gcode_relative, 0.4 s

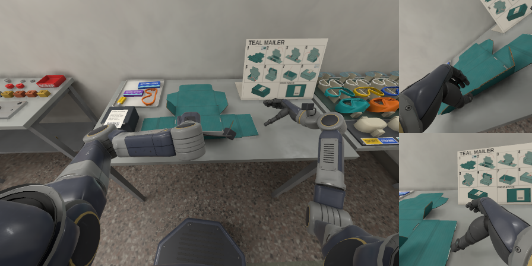R 628 -246 67, 22 70 -68, 97 -7 24, 96, tips 15 -12 123, 21 106 124, 4 106 125, -12 106 122, -28 103 103. L 447 66 103, 26 5 -96, -95 -17 -26, 22, tips 15 -28 124, 21 -65 126, 4 -66 125, -12 -66 122, -28 -68 109. Base. Head 7 51. Camera 109 8 518, 63 7 -78, 11 -99 0

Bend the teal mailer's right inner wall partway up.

T1 G91 G1 X-2.3 Y4.3 Z-13.5
T2 G91 G1 X6.5 Y4.7 Z-22.9 A-0.5 B0.0 C0.0 S22.5
